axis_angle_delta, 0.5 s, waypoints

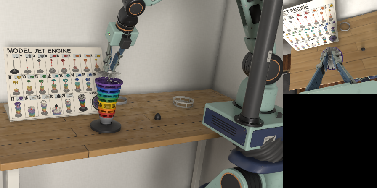R 377 411 1013, 50 2 -87, 4 -100 0, 17. Base. Camera -768 911 1300, 83 -47 -30, -46 -88 10

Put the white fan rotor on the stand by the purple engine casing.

position: 0.0 0.0 -2.3; gripper: 0.0
base: 0.0 0.0 0.0
